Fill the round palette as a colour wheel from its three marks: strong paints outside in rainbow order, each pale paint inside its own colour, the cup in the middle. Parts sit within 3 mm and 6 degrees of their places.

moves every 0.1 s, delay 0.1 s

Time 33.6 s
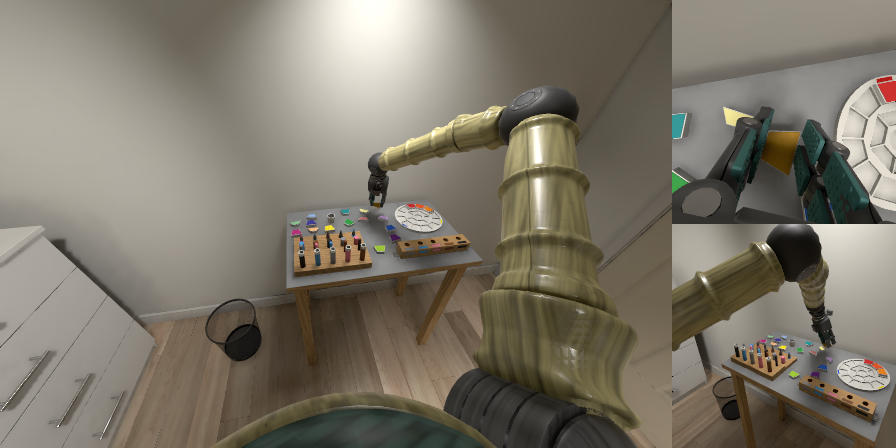C538 R552644473511593536596499471034e597530365

R568501500500487498500e553518477
R568503500500487498500
R568504499499487499500
R567504499500487499500e544527475
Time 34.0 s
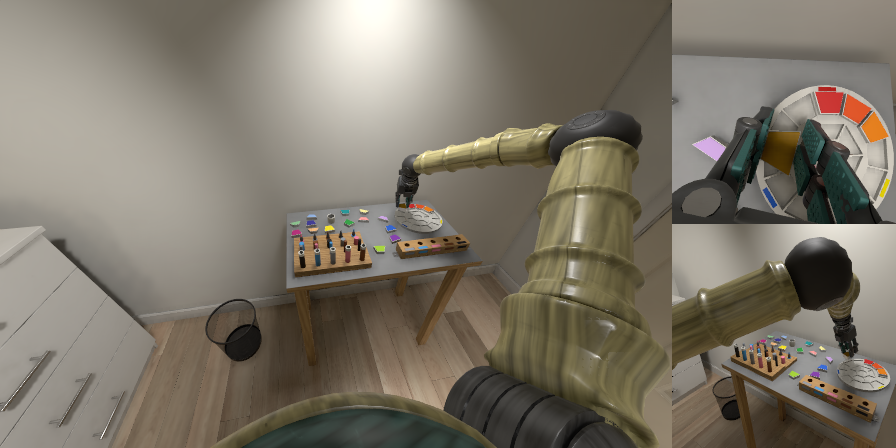C538 R582645473506593537599497490034e620538355

R566505499500487499500e541530475
R562507499500488498500e534529478
R552508499501490498500e525524483
R541509499501492499500
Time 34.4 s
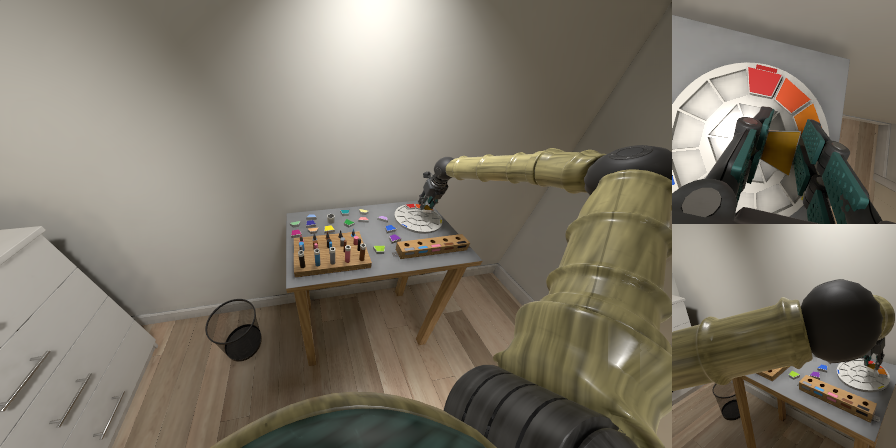C539 R610649473501593537600496509034e637550344

R524507499500494499500
R511504498
R500499497
R494496496501500499500
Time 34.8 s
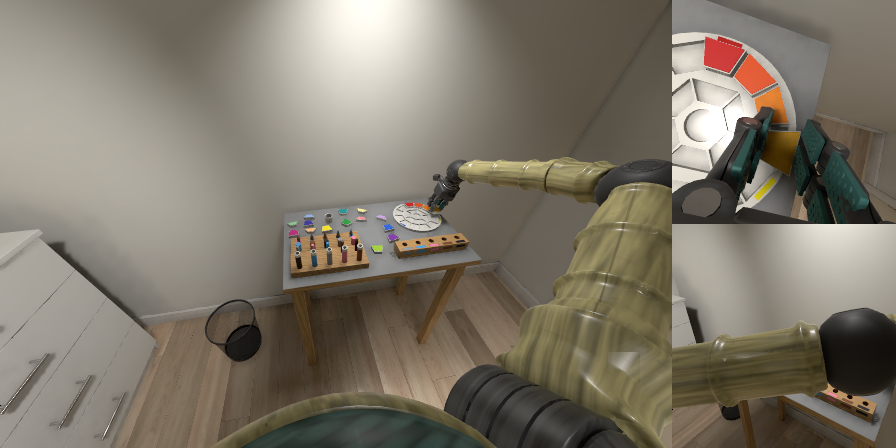C539 R616654471498593537599496516034e637556337

hold
R492493495
R492494495
R489493494500499499500
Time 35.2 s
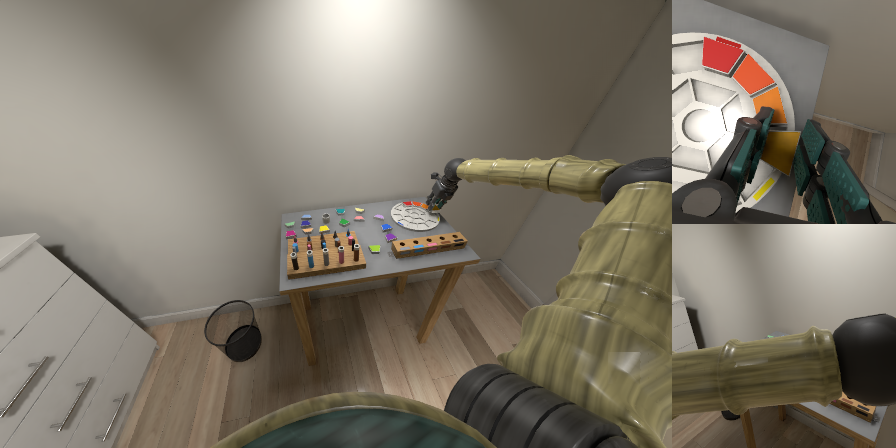C539 R611653469499592538599495516034e634554334

R486493494
R489499495499499500500
R494507497
R498511498
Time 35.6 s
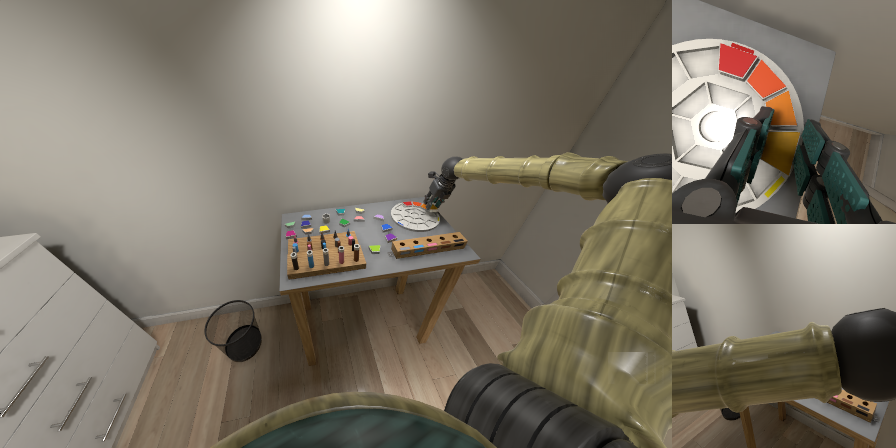C539 R608652468499592538598494517034e634553334

R499509498
R497506497
R496503497500500501500
R498503498499500503500
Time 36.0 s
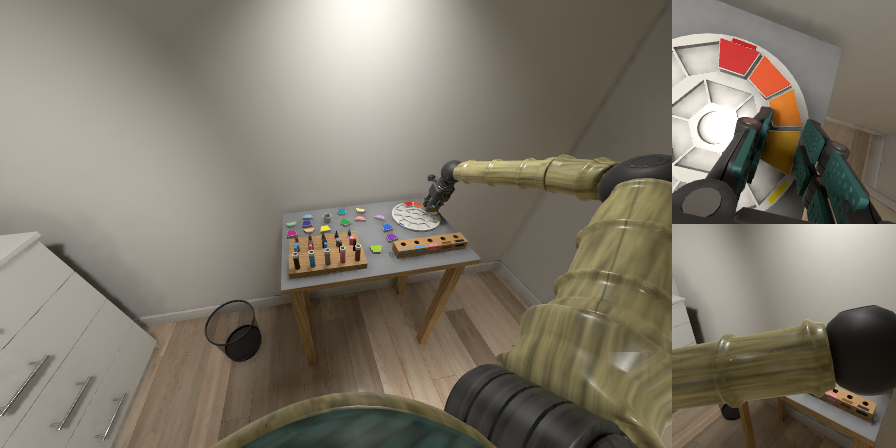C539 R609654469499592538598494517034e635553336

R499504498499500505500e502523505
R498506499499499506500e507536502
R500505499499500506500e510543498
R501506498499500505500e508539498
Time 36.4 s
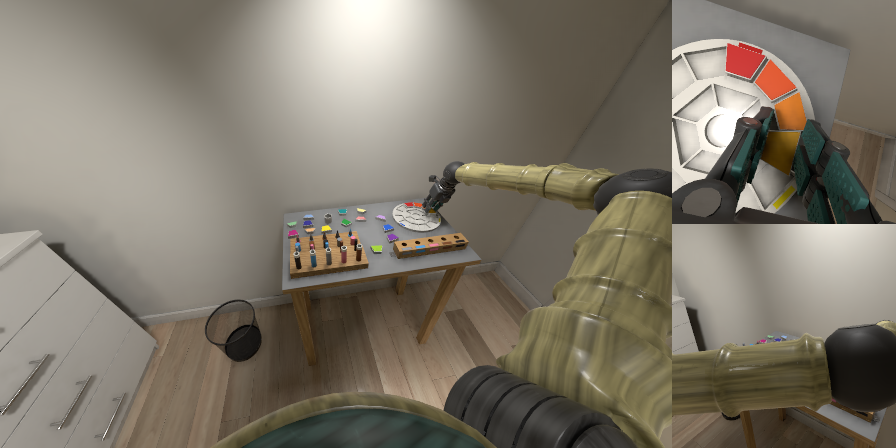C539 R610655470492593537598501517034e639560336

Re504531501
R501502498e502523501
R501502498500500501500e499513503
Re496504506
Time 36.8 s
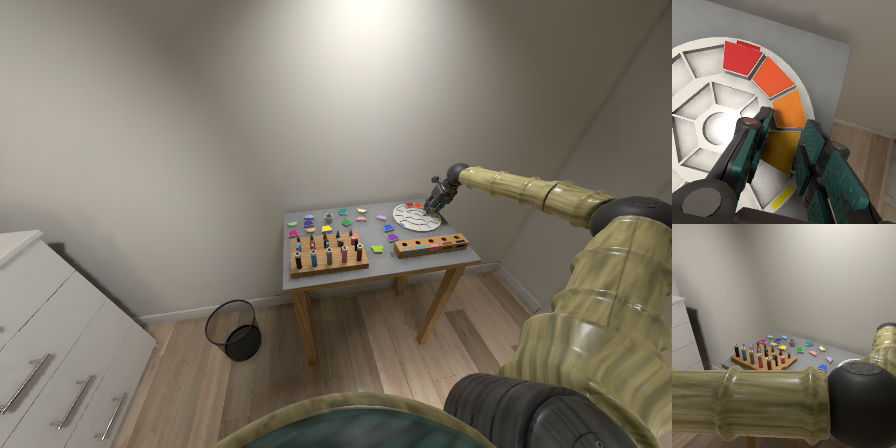C539 R613656470489592537598505517034e644573334

hold
hold
R497496499
R497490499500500499500
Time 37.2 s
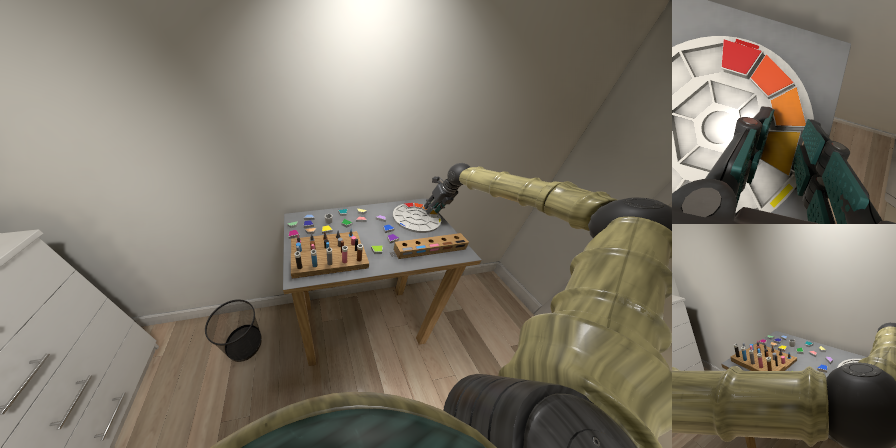C539 R614656470489593536598505517034e645574334

R497486500501500494500
R497487499501500490500
R496492499501500492500
R497497498
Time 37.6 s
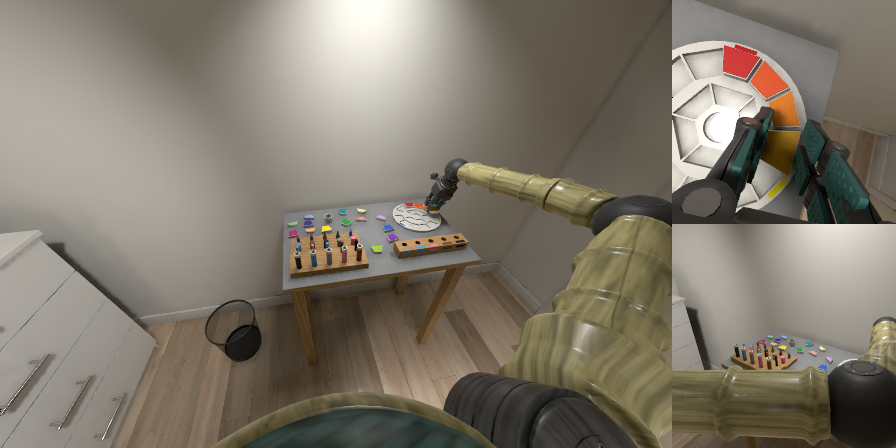C539 R613651470498593538599496517034e644572333

hold
hold
hold
hold
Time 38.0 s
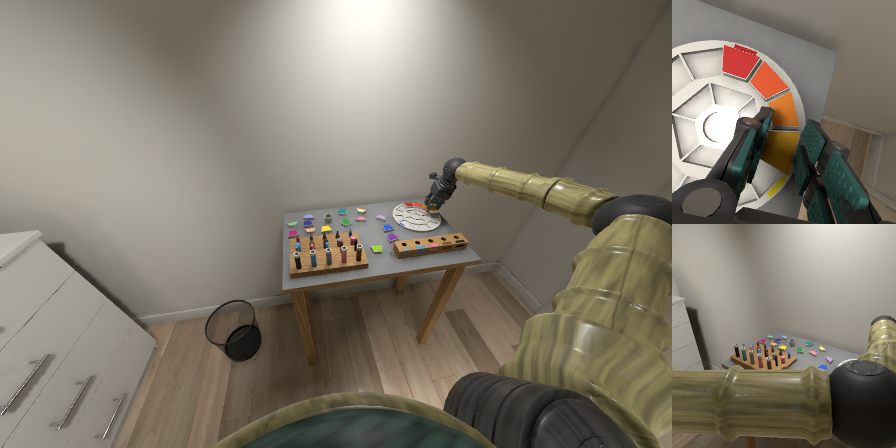C539 R612651470499593538598495516034e643572333

R497500498
R496500497
hold
hold
hold
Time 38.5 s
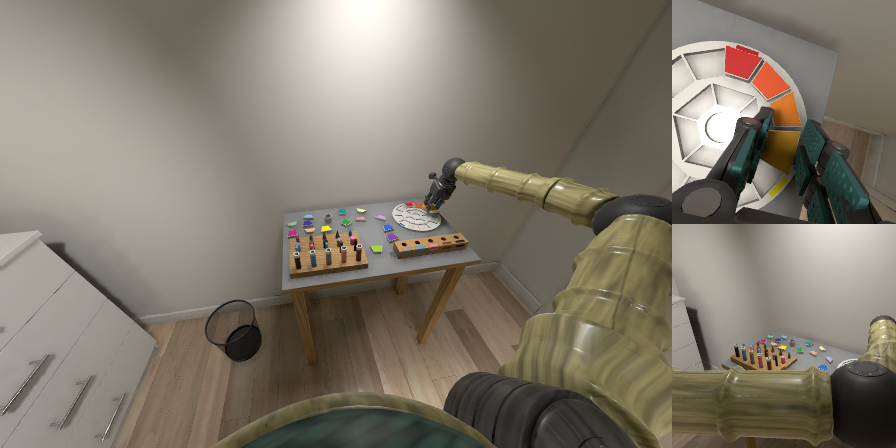C539 R611651469499592538598494516034e643572333

Re497507505
hold
Re498509504
R497500498
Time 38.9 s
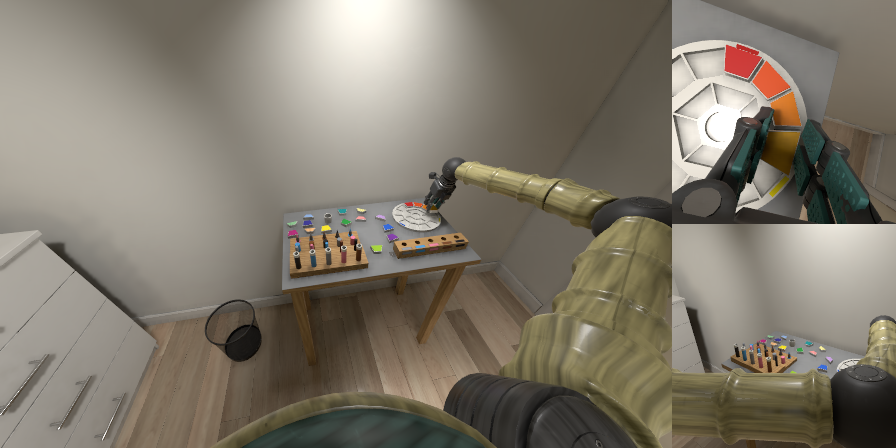C539 R611650469499592538598494516034e643573333

Re498509504
R498500499500499500500
R498501499e498509504
Re498510504
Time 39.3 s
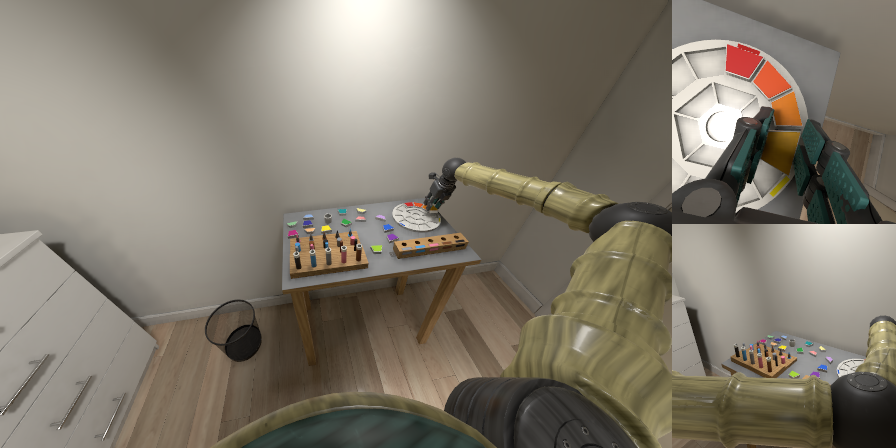C539 R611650469499592538598494517034e644576332

R498502498
hold
hold
hold
hold
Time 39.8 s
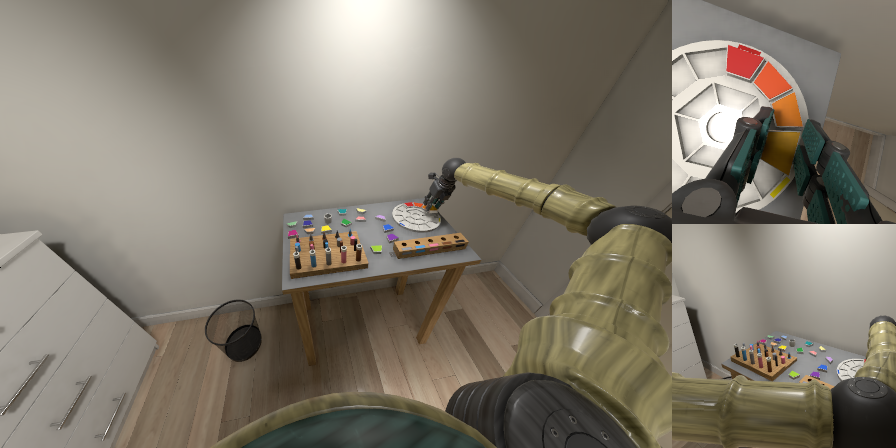C539 R611650469499592538598494517034e644578332

hold
R498501498
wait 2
R503504500
R508507502
R506509501
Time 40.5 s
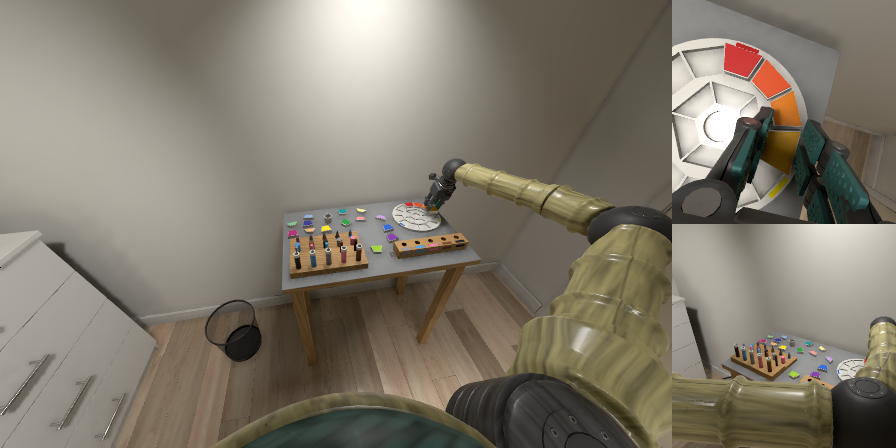C539 R612652470499592538598494517034e644578332

R501510499
R498510498
R498508499
R496504498
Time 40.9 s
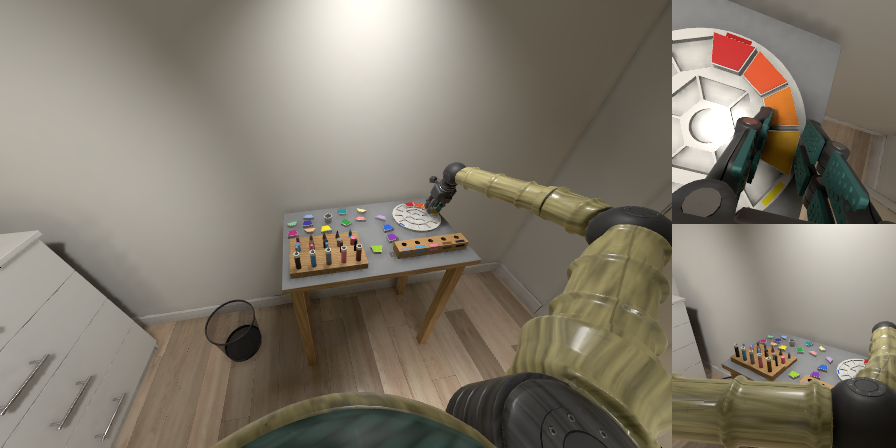C539 R614656470499592538598494517034e644578333

R495501498499500501500
R497502498499500505500
R498503498498500509500
R498503498498500508500
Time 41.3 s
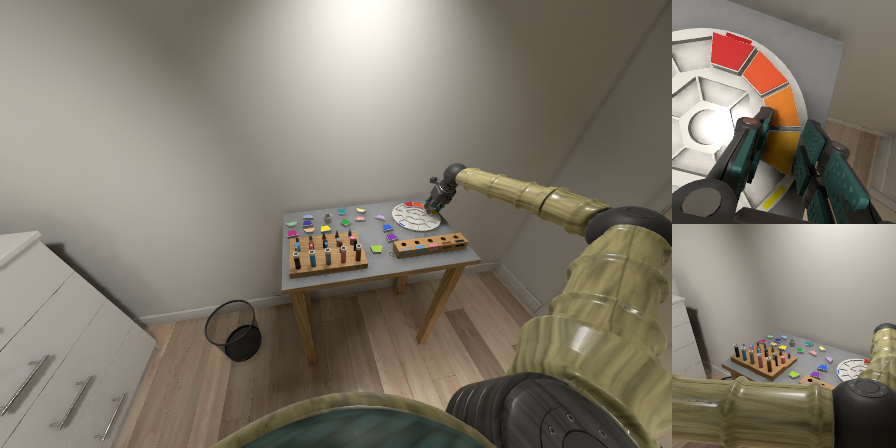C539 R613657470494592538599499517034e643579332

R497503497
R496503497500500501500
Re496516505
hold
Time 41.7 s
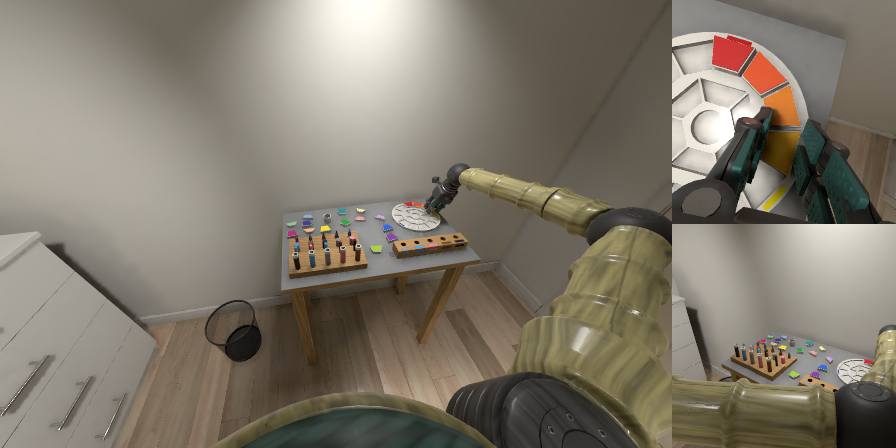C539 R613657470490592537599504516034e643579331

R496503498499500501500
hold
R495503497500501501510
R495503497500500501506
R495503497499500501500
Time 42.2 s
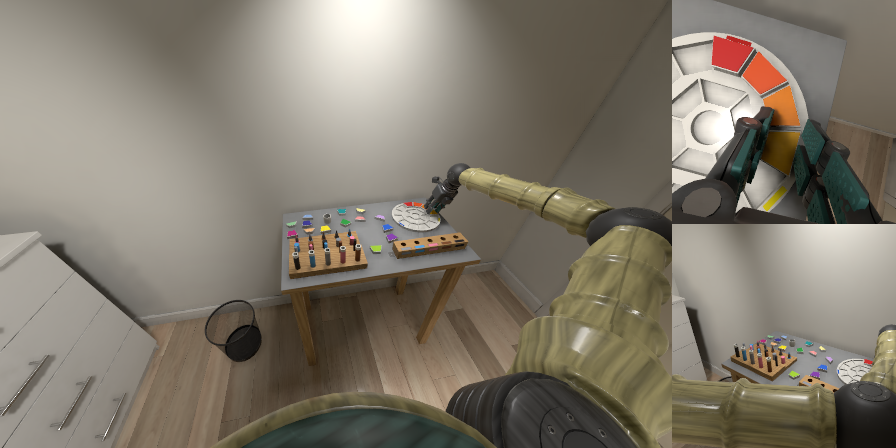C539 R613657470490592537599504516034e643579331

hold
R498500498
R498494498
R495487498
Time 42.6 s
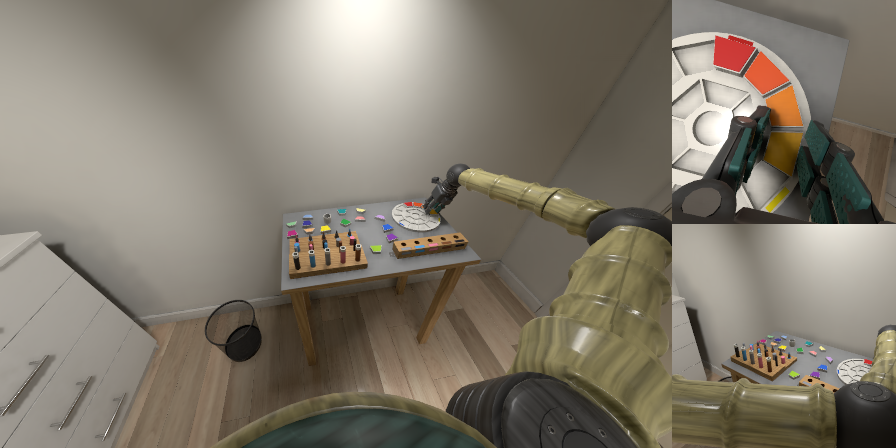C539 R612657469490592537599505516040e643579331

R481483495500505500500
R463483491499511500504
R444488487499516500500
R433495486498520500500
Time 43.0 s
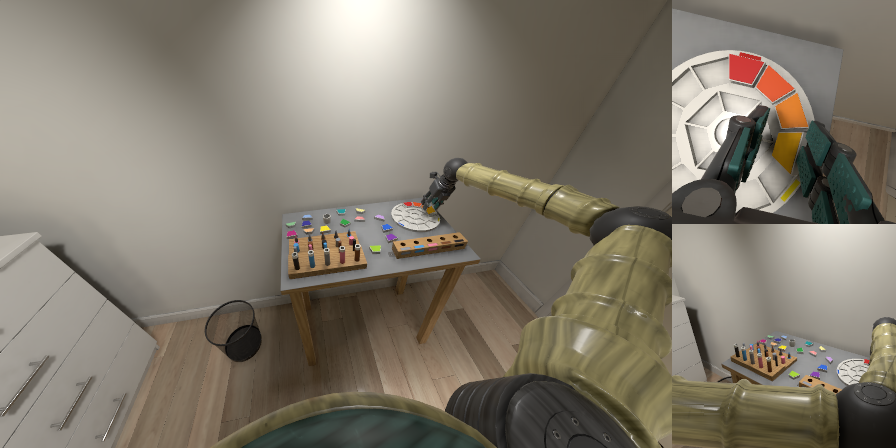C539 R605650468493592538600504508045e642577331

R432497486498521499500e483507522
R433495485499521499500e480509524
R435499484499521499500
R435498487499521499500
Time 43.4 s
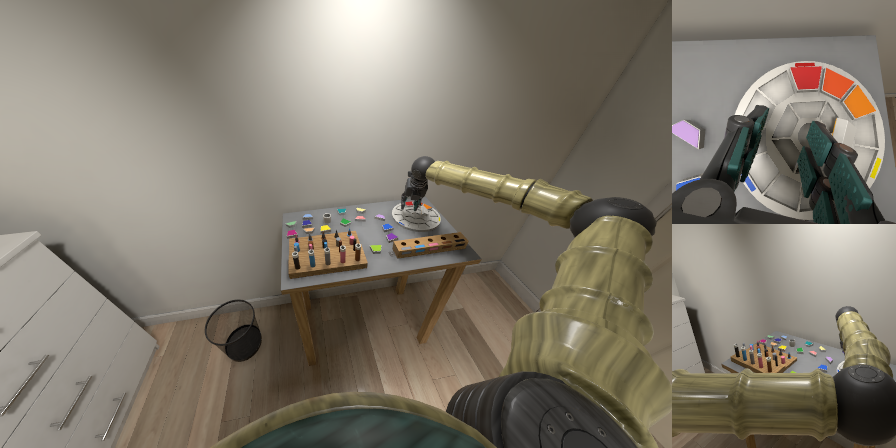C539 R578647462506593538597503477044e636577339

R436500487499521499500
R438500488499521499500e467500529
R439501488499521500500
R440504488499521500500
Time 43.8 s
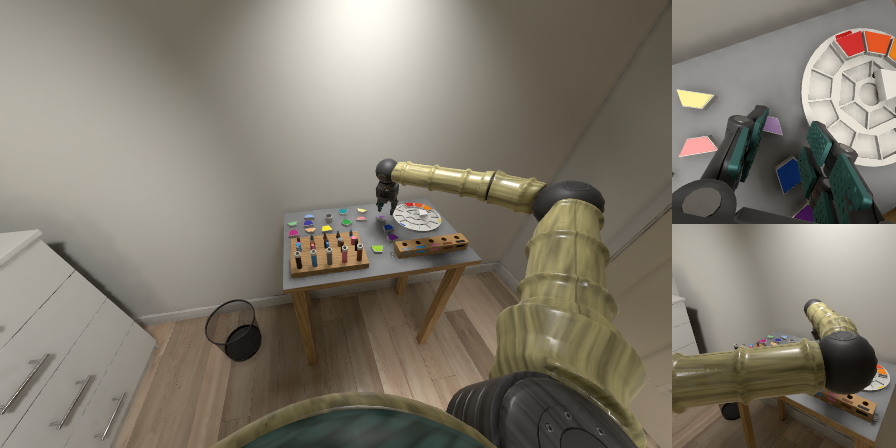C539 R553645457518592534585502448044e625574354

R442504489499521500500e457499528
R444505489499521500500e454501527
R444507489499521500500e449502527
R441505488500521499500e445502526
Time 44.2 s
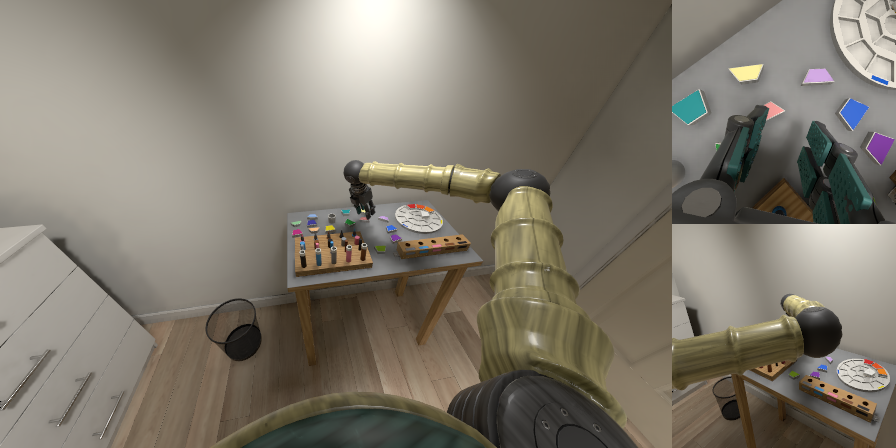C538 R531645454528593525564501423044e610573370

R437503486500520499500e444502523
R439503486500519499500e446503519
R449507488500516499500e454506514
R463509492500512500500e464506510
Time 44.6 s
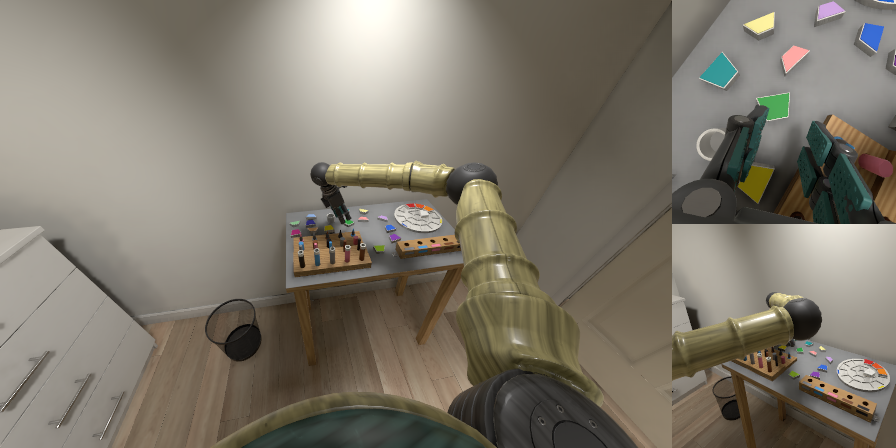C538 R504648448535593515538500407044e585574379

R480510496499507501500e480507505
R488508497500504501500
hold
hold
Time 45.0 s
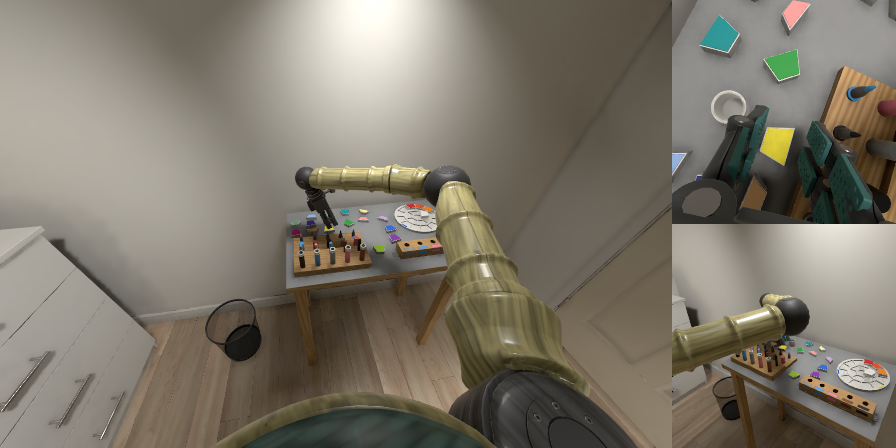C538 R493653446536593509525500403044e574577382

R500499500
hold
hold
hold
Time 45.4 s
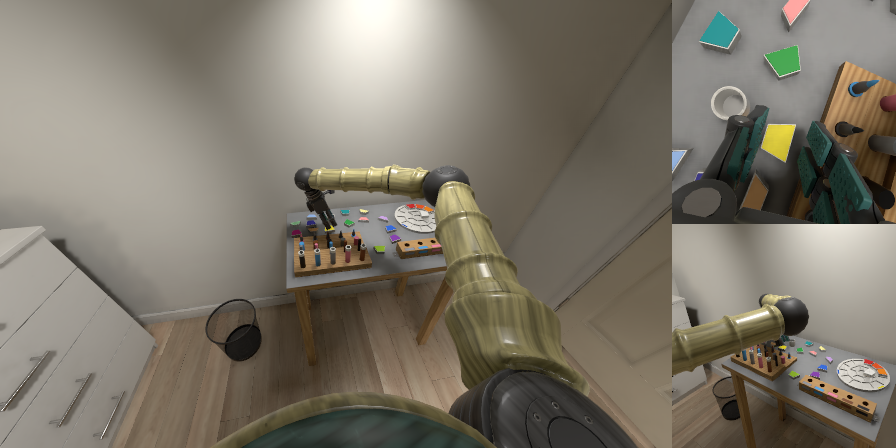C538 R492653446536593510525500403044e574577382

R500499500
R501499501
hold
hold
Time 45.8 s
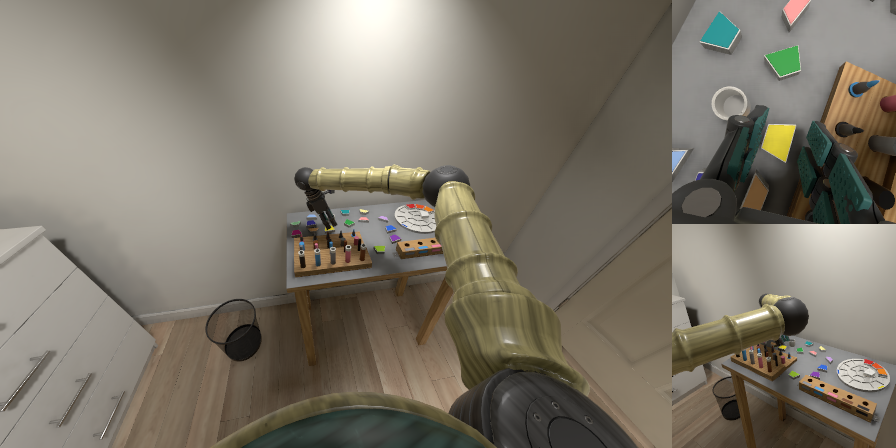C538 R493653446536593510525500403044e574577382

hold
R502506501
R505512502500501500500
R504514502
